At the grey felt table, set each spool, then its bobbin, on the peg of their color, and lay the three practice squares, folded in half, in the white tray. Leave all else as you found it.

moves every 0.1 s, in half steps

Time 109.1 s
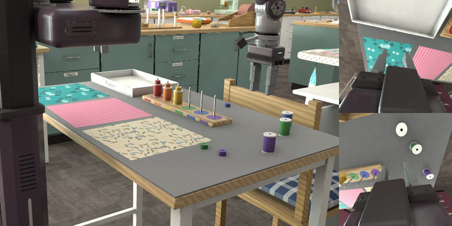C516 R571565544500600500560501420047e536447532 L438555652500600500560500420046e431431631

R569506440
R564518445
R549538456
R531550470
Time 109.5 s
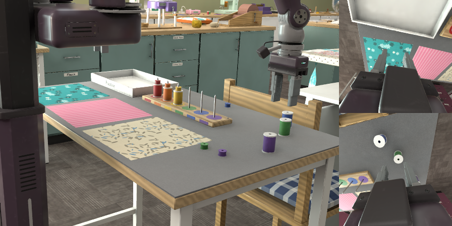C516 R583571534499600500560501420047e543455524 L438555652500600500560500420046e431431631

R516544485
R505530495
hold
hold
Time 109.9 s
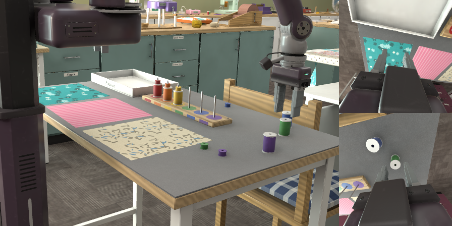C516 R584576533500600500560500420047e545462523 L438555652500600500560500420046e431431631

hold
hold
hold
R498506500
R498514498
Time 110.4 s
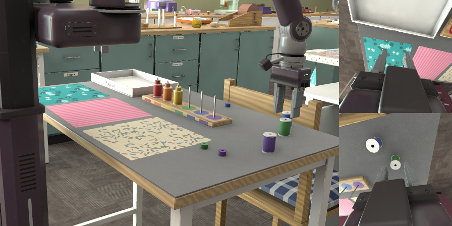C516 R584576533500600500560500420047e545462523 L438555652500600500560500420046e431431631

R498524498
R500532498
R498536500
R498534500
